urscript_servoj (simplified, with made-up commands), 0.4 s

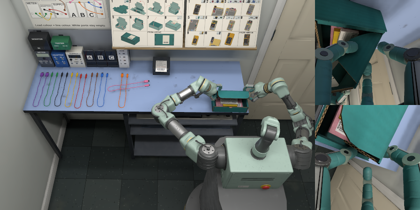R joints 53 29 -33 108 98 -114 85, 572 -109 914, 41 46 -79, 90 -4 44, 40, tips 0 -28 147, 24 14 147, -24 14 146. L joints 76 41 -71 105 -125 76 92, 579 96 913, 38 -48 -79, 65 74 -14, 40, tips 0 28 147, 24 -13 147, -24 -15 147. Torso joints 283. Base. Camera -571 433 2421, 57 1 -82, 1 -100 -1
right: servoj([0.9289, 0.4988, -0.5757, 1.8932, 1.7083, -1.9848, 1.4832])
right: rq_move(183)
right: set_thumb([0.000, -0.028, 0.147])
right: set_index([0.024, 0.014, 0.147])
right: set_middle([-0.024, 0.014, 0.146])
left: servoj([1.3314, 0.7146, -1.2359, 1.8287, -2.1898, 1.3335, 1.6045])
left: rq_move(182)
left: set_thumb([0.000, 0.028, 0.147])
left: set_index([0.024, -0.013, 0.147])
left: set_middle([-0.024, -0.015, 0.147])
set_torso([0.283])
set_base([0.000, 0.000, 0.0000])

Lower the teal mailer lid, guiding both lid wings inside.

right: servoj([0.7810, 0.4941, -0.5161, 2.0218, 1.5003, -1.9284, 1.4552])
right: rq_move(188)
right: set_index([0.022, 0.011, 0.146])
left: servoj([1.2401, 0.7653, -1.2389, 1.9596, -2.4001, 1.2530, 1.7757])
left: rq_move(187)
left: set_index([0.023, -0.014, 0.146])
left: set_middle([-0.021, -0.014, 0.146])
set_torso([0.284])
set_base([0.000, 0.000, -0.0001])
